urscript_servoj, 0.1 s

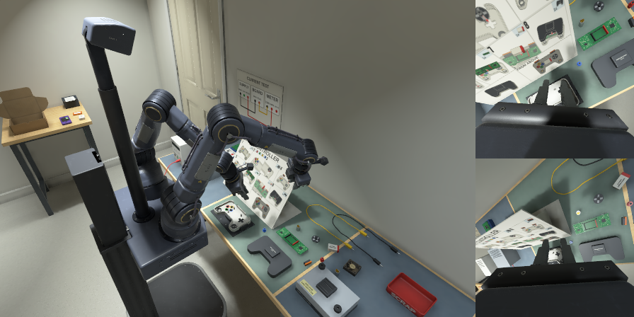R joints -1 22 -26 92 17 58 -10, 496 -318 275, 21 33 -92, -32 -86 -39, 23. L joints -78 58 -30 105 -10 19 28, 378 -154 168, 43 -12 -90, -58 -80 -17, 23. Torso joints 587. Base. Camera -190 -889 980, 49 67 -56, 80 -60 -2
servoj([-0.0256, 0.3849, -0.4589, 1.6002, 0.2880, 1.0080, -0.1826]) # right
rq_move(202) # right
servoj([-1.3593, 1.0052, -0.5177, 1.8344, -0.1726, 0.3329, 0.4869]) # left
rq_move(202) # left
set_torso([0.587])
set_base([0.000, 0.000, 0.0000])

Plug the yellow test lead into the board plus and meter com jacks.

servoj([-0.0275, 0.3835, -0.4588, 1.6019, 0.2868, 1.0065, -0.1813]) # right
servoj([-1.3598, 1.0040, -0.5185, 1.8365, -0.1728, 0.3309, 0.4870]) # left
set_base([0.003, -0.061, -0.0902])
